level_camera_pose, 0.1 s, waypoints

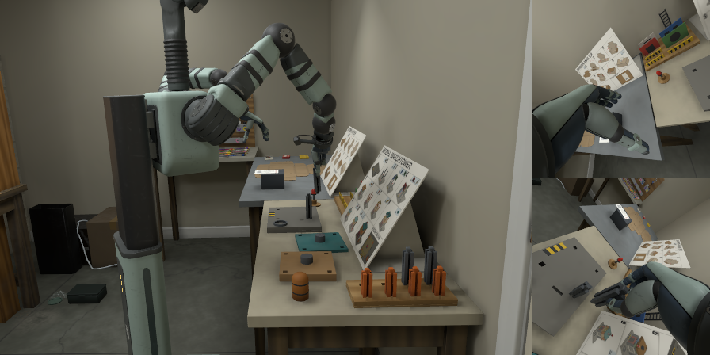R 162 283 1325, 0 100 0, 3 0 100, 9, tips 13 23 104, 13 53 106, 6 37 60, -8 34 53. L -48 194 1582, 0 100 0, -88 0 -47, 81, tips 13 10 103, 18 -89 104, 3 -89 105, -11 -90 102. Base. Camera 1267, -1 22 98, 100 4 0
R541571581500600500503500600009t500500500i500500500m500500500r500500500 L488549646500600500412500453081t500500500i500500500m500500500r500500500 B500500500

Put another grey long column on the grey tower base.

R537571600499600500501500600006t500502499i500498499m500500501r500500501
